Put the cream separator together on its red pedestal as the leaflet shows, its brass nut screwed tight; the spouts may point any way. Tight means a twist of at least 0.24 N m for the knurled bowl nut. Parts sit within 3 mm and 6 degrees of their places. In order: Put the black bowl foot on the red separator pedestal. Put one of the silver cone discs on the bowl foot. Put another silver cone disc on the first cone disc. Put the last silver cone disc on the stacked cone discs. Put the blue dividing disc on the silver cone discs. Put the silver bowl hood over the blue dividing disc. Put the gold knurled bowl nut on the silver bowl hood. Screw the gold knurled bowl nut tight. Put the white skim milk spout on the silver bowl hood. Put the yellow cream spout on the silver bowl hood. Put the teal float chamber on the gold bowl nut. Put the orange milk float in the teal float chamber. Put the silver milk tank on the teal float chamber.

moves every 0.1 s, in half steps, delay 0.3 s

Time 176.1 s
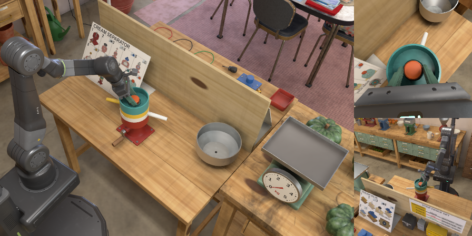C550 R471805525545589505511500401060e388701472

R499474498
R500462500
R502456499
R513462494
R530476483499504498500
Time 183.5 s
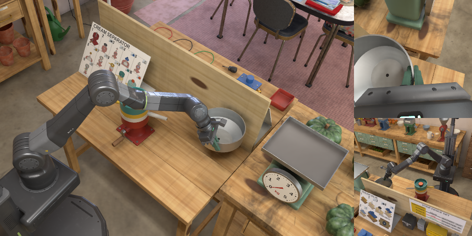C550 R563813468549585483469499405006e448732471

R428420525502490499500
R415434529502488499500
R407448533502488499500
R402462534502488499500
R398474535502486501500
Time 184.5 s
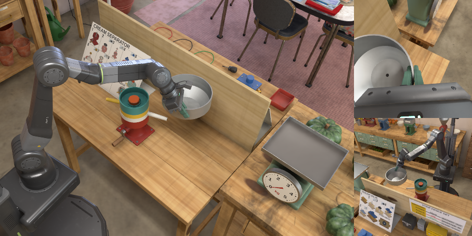C550 R522778484552585494489499401006e402703465

R394488537502486501500
R394492537502486501500
R398496535502486501500
R415506531502488501500
R436514524502490501500
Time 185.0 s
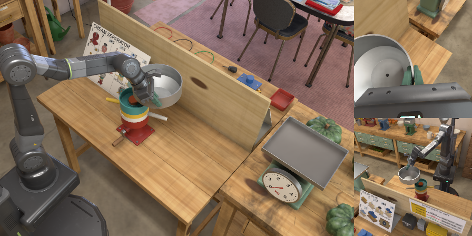C550 R497774493553585500502499400006e384698459

R463518515
R481516507
R494508502
hold
hold
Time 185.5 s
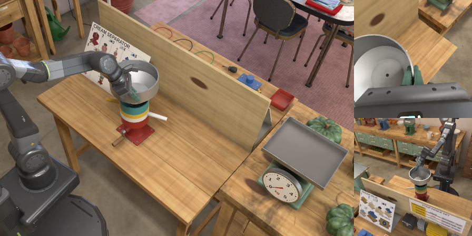C550 R477776500552585505512499401006e372697452

R498498501504500499500
hold
hold
hold
hold
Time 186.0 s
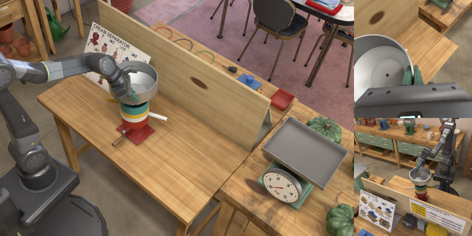C550 R477778500552585506512500401006e372697452

R501498502
hold
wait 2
R496506501
R494514502
R496518501
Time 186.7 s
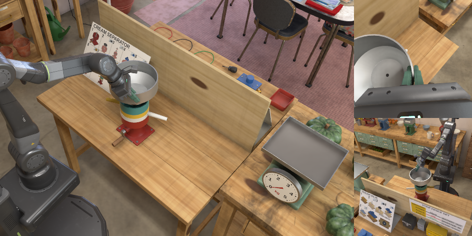C550 R477778500552585506512500401006e372697452

R498516499
R498514499
R498510501
hold
R498500501
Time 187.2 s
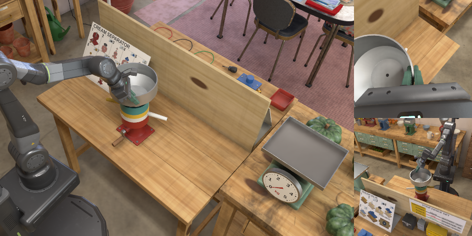C550 R476782500552585506511500401006e373697453

hold
hold
R498500501500500500518
hold
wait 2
R499490498
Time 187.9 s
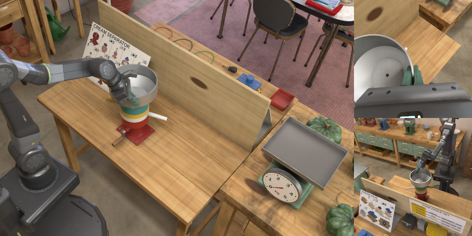C550 R476783500552585506512500401006e374697453

R499474498
R500452500
R498430501
R499424490500500500540
R502432470500500500540
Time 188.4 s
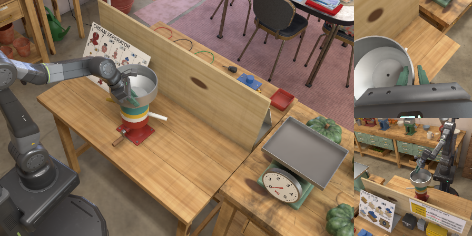C550 R476781500552585506511500401024e373697453

R507446444500500500540
R510460418500500500540
R510472412500500500529
R507480423
R505486445
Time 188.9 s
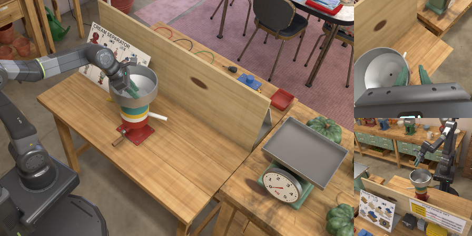C550 R477764494552585506512500401041e367698448

R503492466
R502496485
R501498496
hold
hold
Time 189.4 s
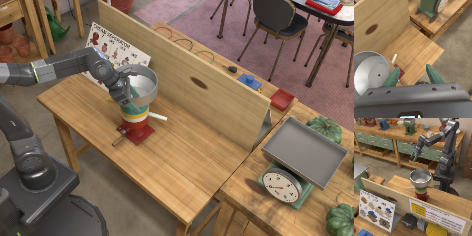C550 R479759476552585507512501401070e361698446

hold
hold
hold
hold
hold
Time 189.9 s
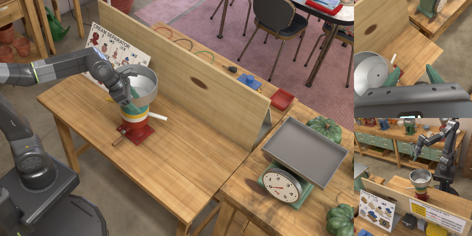C550 R479758475552585506512500401070e361698446

hold
hold
hold
hold
hold
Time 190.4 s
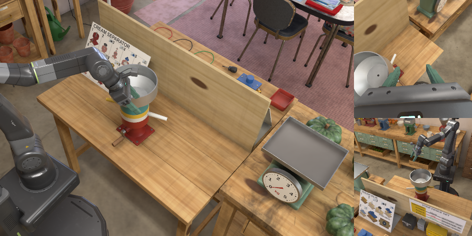C550 R479758475552585506512500401070e361698446

done
